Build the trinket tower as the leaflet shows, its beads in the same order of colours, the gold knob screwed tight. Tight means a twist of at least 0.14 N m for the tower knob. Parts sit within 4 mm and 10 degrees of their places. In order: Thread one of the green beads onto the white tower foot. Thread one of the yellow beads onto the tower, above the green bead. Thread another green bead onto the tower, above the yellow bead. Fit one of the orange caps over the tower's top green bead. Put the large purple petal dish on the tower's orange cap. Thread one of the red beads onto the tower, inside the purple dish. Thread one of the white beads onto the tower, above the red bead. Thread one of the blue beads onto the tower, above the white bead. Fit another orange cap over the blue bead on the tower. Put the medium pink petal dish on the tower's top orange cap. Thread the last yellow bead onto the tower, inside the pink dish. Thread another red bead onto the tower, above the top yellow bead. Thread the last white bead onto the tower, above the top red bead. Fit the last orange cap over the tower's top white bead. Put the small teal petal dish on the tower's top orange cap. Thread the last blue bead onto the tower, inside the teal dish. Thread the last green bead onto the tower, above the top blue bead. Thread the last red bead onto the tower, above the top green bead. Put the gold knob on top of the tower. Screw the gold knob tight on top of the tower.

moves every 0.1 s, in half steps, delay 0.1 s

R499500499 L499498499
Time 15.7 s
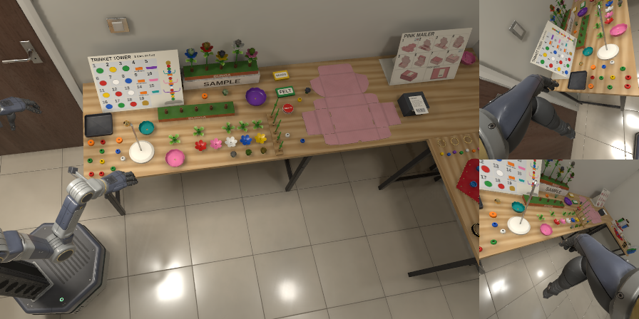C566 R407850364500600500567500575096t515488623i521606624m504606625r487607622l472604602e360856303 L306840427500600500433500425096t515512623i521394624m504394625r487393622l472396602e224834407

R499504499 L500504497
R499516499e501518501 L500518497e501518501
R500532497e501536501 L499534499e501536501
R500546497e499544499 L499546499e500546497
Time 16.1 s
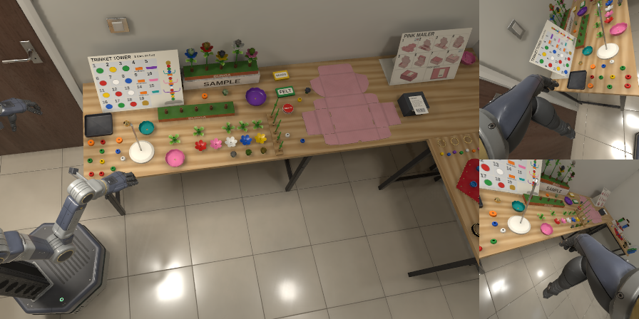C566 R406854364500600500567500575096t515488623i521606624m504606625r487607622l472604602e360860303 L306845427500600500433500425096t515512623i521394624m504394625r487393622l472396602e224839407

R499550499e493544495 L500550497e499546493
R499546499e494542497 L499544496e499544496
R500538497e500540500 L497538497e500540500
R500538497e503540500 L499538499e501540501
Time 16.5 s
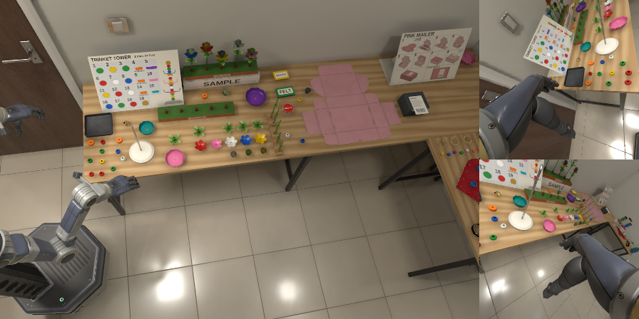C566 R407864364500600500567500575096t515488623i521606624m504606625r487607622l472604602e359869302 L306855427500600500433500425096t515512623i521394624m504394625r487393622l472396602e224848406

R499536499e504540502 L499536499e503538506
R499524499e510534507 L500524497e505530514
hold
hold
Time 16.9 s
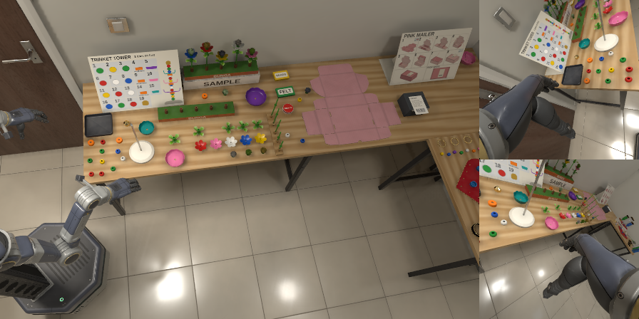C566 R407870364500600500567500575096t515488623i521606624m504606625r487607622l472604602e361876303 L306860427500600500433500425096t515512623i521394624m504394625r487393622l472396602e225855407

hold
hold
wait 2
Li499500500m500510500r500504501
Li497500500m500534493r500524499l501512505
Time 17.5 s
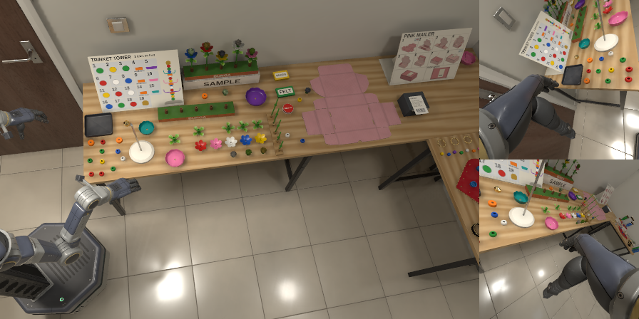C566 R407869364500600500567500575096t515488623i521606624m504606625r487607622l472604602e360876303 L306860427500600500433500425096t515512623i521394624m504394625r487393622l472396602e224854407

Li495500500m501554471r501558481l505543504
Li495500500m502548457r502559455l507562480
Lm502525463r503536451l505549456
Ll503520459
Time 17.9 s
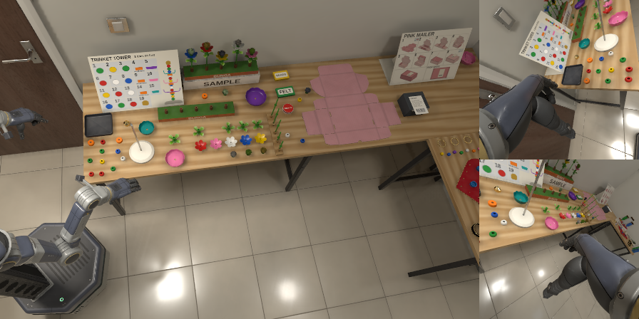C566 R407869364500600500567500575096t515488623i521606624m504606625r487607622l472604602e360876303 L306860427500600500433500425073t515512623i516395624m505453590r489457590l478453595e224854407

Lm500502493
Lm500501494l500499492
Lm500500496r500500498l500499497
Ri499500500m500491500r500498500 Lr500500498l500499497
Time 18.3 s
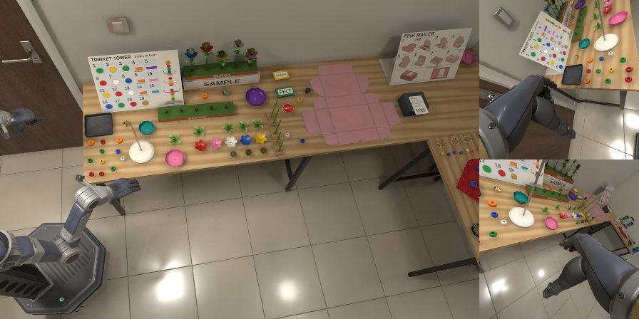C566 R407869364500600500567500575096t515488623i521606624m504606625r487607622l472604602e360876303 L306860427500600500433500425072t515512623i515395624m506457576r490461570l479461562e224854407

Ri497500500m500470494r500475500l501490505 Lr500499496
Ri495500500m501448474r501445484l504460505 Lr500500498l500500499
Ri495500500m502450454r502442458l507438483 Lr500500498
Rm502471458r502464448l506449456
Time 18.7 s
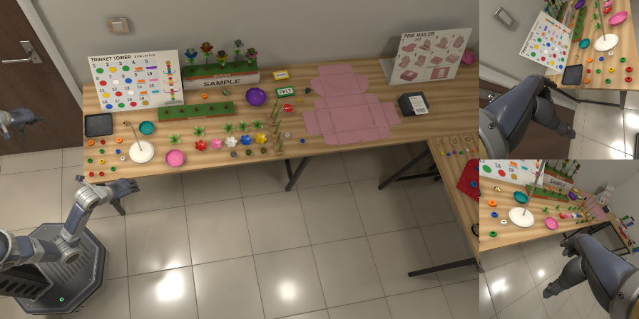C566 R407869364500600500567500575080t515488623i517605624m505561609r488563614l475575610e360876303 L306860427500600500433500425072t515512623i515395624m506456575r490460567l479461560e224854407

Rr501489463l503477457
Rr501499485l500499477
Rm500500498r501500496l500501494
Rl501500498
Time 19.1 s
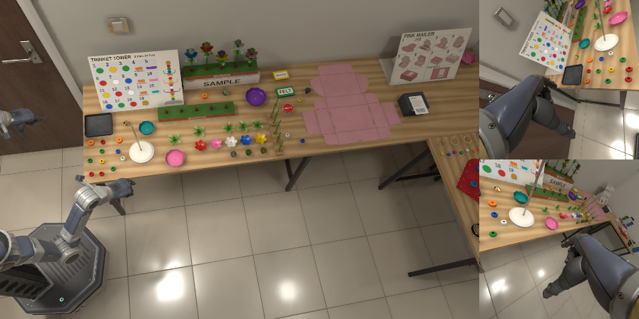C566 R407869364500600500567500575072t515488623i515605624m506543575r490540567l478539563e360876303 L306860427500600500433500425072t515512623i515395624m506456575r490460566l478461560e224854407

Rr500500499l501500498
hold
Rl500500498
hold
Rl500500499
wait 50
L516520496497498494500t500495502i500511502
L533542494493496490500t500488502i500517502
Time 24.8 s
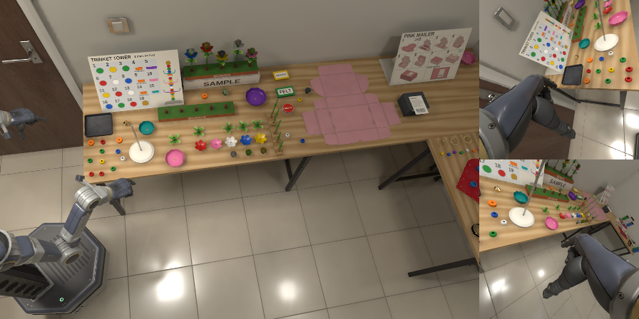C566 R406869364500600500567500575072t515488623i515605624m506544575r490540566l479539560e360876303 L307862427501600499434500425069t515511623i515398624m506456575r490460566l478461560e225856406

L547562492491494487500i500515501
R500500497 L557572491489494485500t500488500i500511500
L560578491488494484500t500491500i500511500e520544454
L560578491487494482500t500491499i500511500e520538454
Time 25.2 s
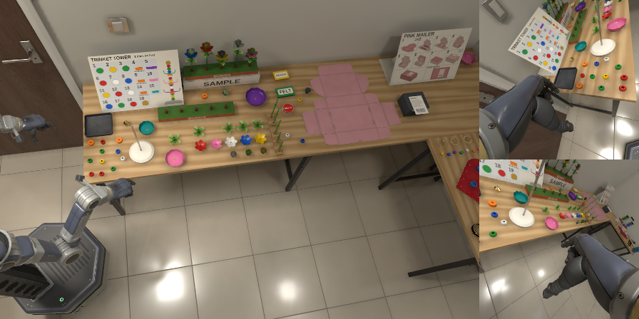C566 R407870364500600500567500575072t515488623i515605624m506544575r490540566l479539560e360876303 L317875426510599492437500423047t515497625i515414626m506456575r490460566l478461560e229866397

L560578491488492481500t500490500i500506500e523536451
L560576491489492483500t500490500i500505500
L554570491489494485500t500501500i500502500
L549562491489496485500t500498499i501507499m500500498r500499499l500500499
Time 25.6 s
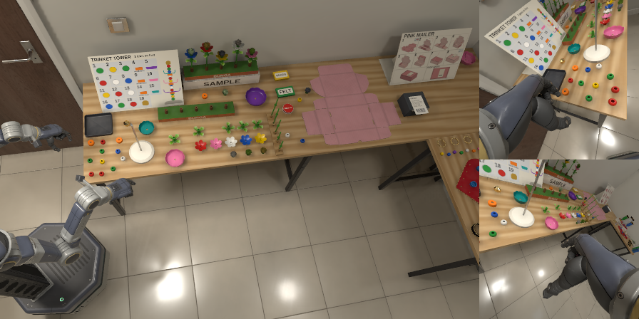C566 R407870364500600500567500575072t515488623i515605624m506544575r490540566l479539560e360876303 L331892424523596483441500419031t515486625i515424626m506456575r490460566l478461560e235873387

L540552493493496487500t500498500i500502500m500500499r500499500l501500500
L531544496493496490500t500495500
L526534495495496491500t500495500m500500501r500500501
L521526497496496493500i500503500r500501500
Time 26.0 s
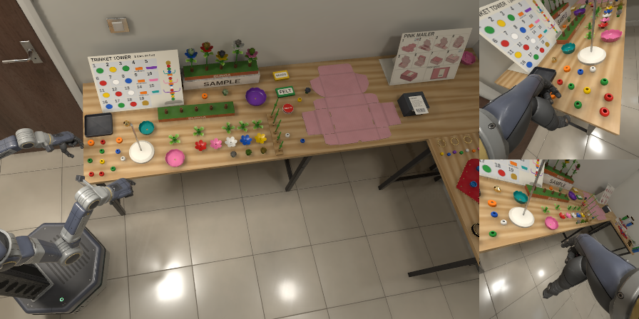C566 R407870364500600500567500575072t515488623i515605624m506544575r490540566l479539560e360876303 L340903423531592478443500418027t515484624i515426626m506456573r490459566l479461559e238876382

L516520496i500499500
L509514498497498497500i500499500
L506508497
L503504497
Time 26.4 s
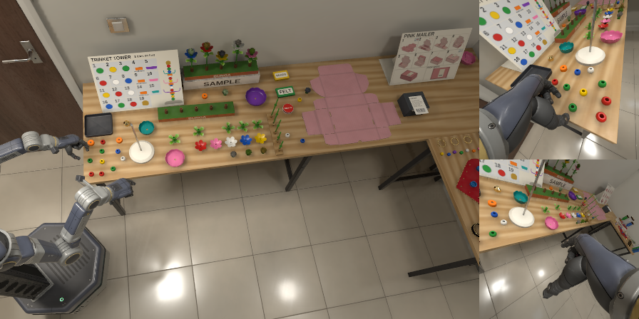C566 R407870364500600500567500575072t515488623i515605624m506544575r490540566l479539560e360876303 L343907422535591477444500417025t515481624i515426626m506456574r490460566l479461560e240876381

hold
hold
hold
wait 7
L503514494
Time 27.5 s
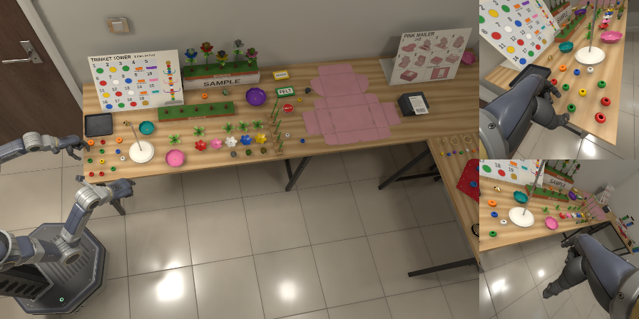C566 R407870364500600500567500575072t515488623i515605624m506544575r490540566l479539560e360876303 L344907422535591477444500417025t515481624i515426626m506456574r490460566l479461560e240877381

L510530491e505502493
L515540486e507504493
L515542486e509504492
L512536489e509504492
